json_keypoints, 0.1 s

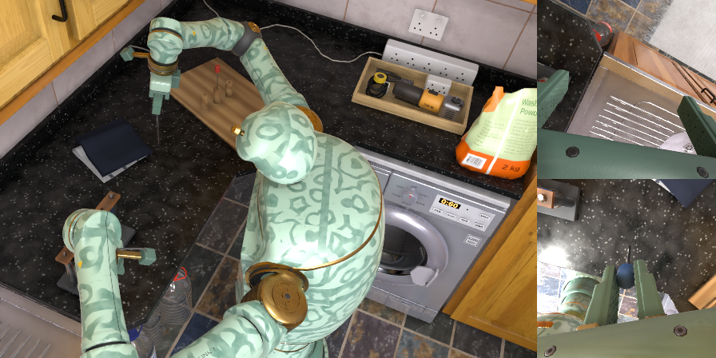R 417 -271 341, 16 4 -99, 22 -98 0, 16. L 377 239 296, 0 0 -100, 0 100 0, 110. Base. Camera 85 732 1256, 2 -67 -75, -99 -13 9
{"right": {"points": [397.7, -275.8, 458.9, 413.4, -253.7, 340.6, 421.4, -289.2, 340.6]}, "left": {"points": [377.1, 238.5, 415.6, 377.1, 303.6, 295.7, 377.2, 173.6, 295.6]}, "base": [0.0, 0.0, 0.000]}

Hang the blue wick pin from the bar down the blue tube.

{"right": {"points": [417.7, -222.1, 464.5, 434.3, -206.9, 346.2, 439.8, -226.5, 346.1]}, "left": {"points": [377.2, 238.9, 415.6, 377.2, 303.8, 295.5, 377.3, 173.8, 295.6]}, "base": [0.0, -0.1, 0.000]}
